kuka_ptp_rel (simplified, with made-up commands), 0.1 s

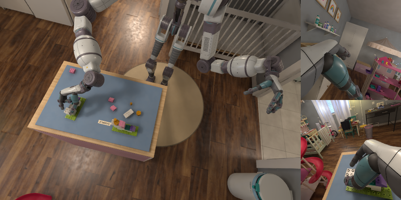R joints 82 38 -80 82 14 -80 153, 928 -295 109, 71 9 -70, 13 -99 1, 22, tips 22 29 153, 23 87 155, 9 55 81. L joints 26 15 68 122 65 -80 16, 470 638 323, 79 -43 -43, -60 -69 -41, 119, tips 21 13 152, 30 -130 154, 6 -130 154. Torso joints 520. Base. Camera 1041 195 1022, -40 -8 -91, -43 90 11

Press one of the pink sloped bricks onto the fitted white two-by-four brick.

R: PTP_REL {A1 0.80, A2 0.33, A3 -0.42, A4 1.20, A5 0.90, A6 -1.20, A7 -0.30}
R: GRIP(34.0)
R: SET_thumb({thumb_x -0.3, thumb_y -1.7, thumb_z 0.0})
R: SET_index({index_x 0.2, index_y 1.3, index_z 0.0})
R: SET_middle({middle_x 0.0, middle_y -0.5, middle_z 1.9})
L: PTP_REL {A1 -0.03, A2 -0.02, A3 -0.01, A4 -0.03, A5 -0.01, A6 0.01, A7 -0.05}
